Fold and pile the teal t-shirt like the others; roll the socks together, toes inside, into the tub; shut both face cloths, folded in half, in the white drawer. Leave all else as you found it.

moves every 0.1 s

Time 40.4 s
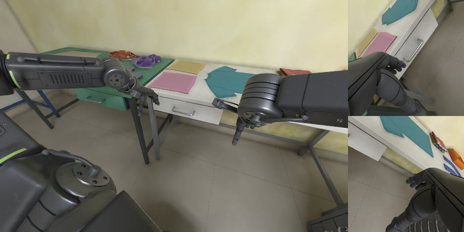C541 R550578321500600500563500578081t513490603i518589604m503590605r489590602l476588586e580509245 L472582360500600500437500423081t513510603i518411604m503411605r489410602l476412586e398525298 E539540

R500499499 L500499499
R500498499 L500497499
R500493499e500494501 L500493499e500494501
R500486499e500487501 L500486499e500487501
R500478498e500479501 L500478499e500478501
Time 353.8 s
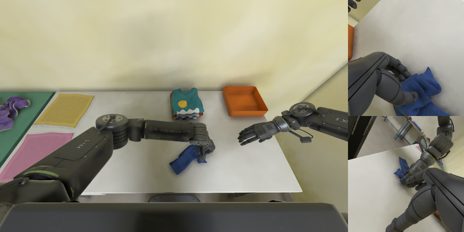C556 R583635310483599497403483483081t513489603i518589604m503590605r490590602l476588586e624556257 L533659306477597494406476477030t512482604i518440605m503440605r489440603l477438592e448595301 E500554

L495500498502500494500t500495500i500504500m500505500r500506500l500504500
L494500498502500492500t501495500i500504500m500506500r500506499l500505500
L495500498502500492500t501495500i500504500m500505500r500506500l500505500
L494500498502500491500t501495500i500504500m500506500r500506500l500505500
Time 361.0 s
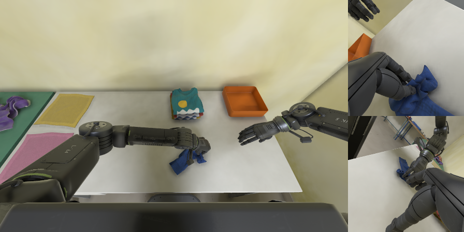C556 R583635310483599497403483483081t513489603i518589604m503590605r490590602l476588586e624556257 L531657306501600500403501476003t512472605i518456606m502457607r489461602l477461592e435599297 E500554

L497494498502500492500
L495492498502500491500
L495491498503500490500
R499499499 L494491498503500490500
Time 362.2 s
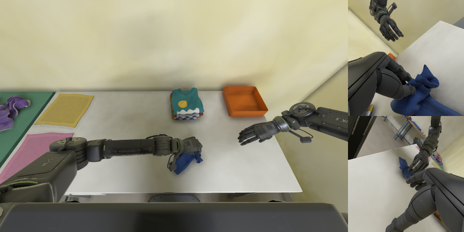C556 R583635310483598497403483483081t513489603i518589604m503590605r490590602l476588586e624556257 L525649304540591509411541478003t513472605i518455606m502457607r489461602l477461592e415604286 E500554

L489498497
hold
L497499499501500498500
L499500499
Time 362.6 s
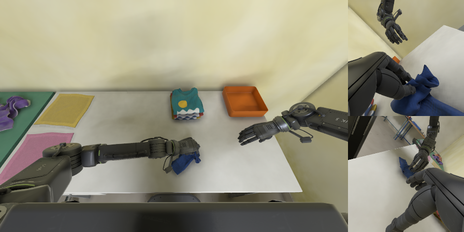C556 R583635310483599497403483483081t513489603i518589604m503590605r490590602l476588586e624556257 L523649304546588511414547479003t513471605i518455606m502457607r489462602l477461592e411605281 E500554

hold
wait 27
L499499499500500499500
L496499498501500496500
L493500497502499493500
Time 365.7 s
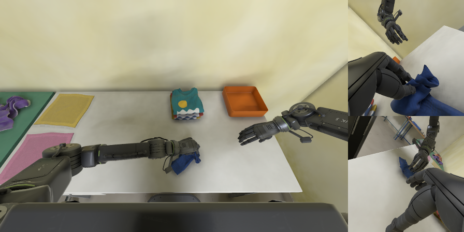C556 R583635310483599497403483483081t513489603i518589604m503590605r490590602l476588586e624556257 L523649304547588511415548479003t513471605i518455606m502457607r489462602l477461592e411606281 E500554

L489500496502498490500
L488501495503498489500
L488500495503498489500
L488501495503498489500
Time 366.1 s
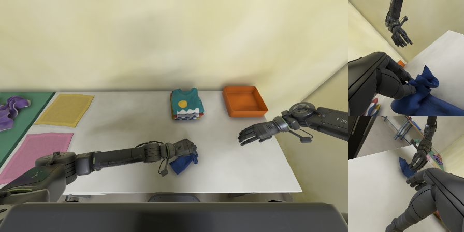C556 R583635310483599497403483483081t513489603i518589604m503590605r490590602l476588586e624556257 L520649303556581515421558479003t513471605i518455606m502457607r489462602l477461592e407608274 E500554

L488501495503498490500
L487502495503497490500
L488504494503497492500
L488505495502497493500
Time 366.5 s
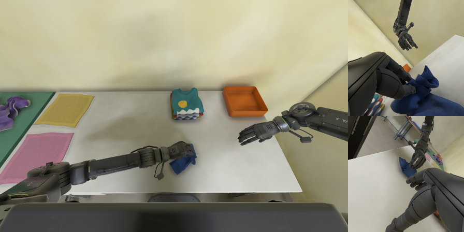C556 R583635310483598497403483483081t513489603i518589604m503590605r490590602l476588586e624556257 L516649302564574519429567478003t513471605i518455606m502457607r489462602l477461592e404611266 E500554

L490506496502498495500
L492506496
L495506497
L496506497500499499500
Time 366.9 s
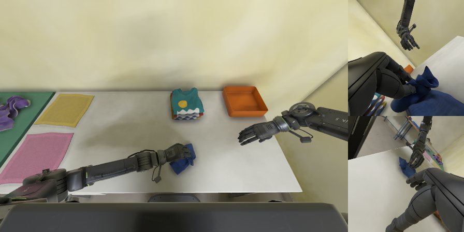C556 R583635310483599497403483483081t513489603i518589604m503590605r490590602l476588586e624556257 L514651301567571521432570478002t513471605i518455606m502457607r489462602l477461592e403612263 E500554

L497507498
L498507498
L499505499
hold
